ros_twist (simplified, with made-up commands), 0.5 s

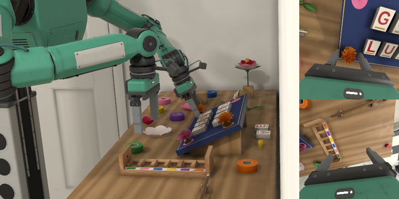R 515 -287 197, -1 -1 -100, 0 -100 1, 110. L 500 282 61, 41 5 -91, 11 -99 0, 61. Base. Camera 972 -1443 578, -35 90 -25, 94 34 -8

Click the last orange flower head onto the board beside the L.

right_twist: {linear: {x: 0.000, y: 0.000, z: 0.000}, angular: {x: 0.00, y: 0.00, z: 0.00}}
right_gripper: {position: 0.110}
left_twist: {linear: {x: -0.020, y: -0.001, z: 0.053}, angular: {x: 0.00, y: 0.00, z: 0.00}}
left_gripper: {position: 0.061}
cmd_vel: {linear: {x: 0.000, y: 0.000}, angular: {z: 0.000}}
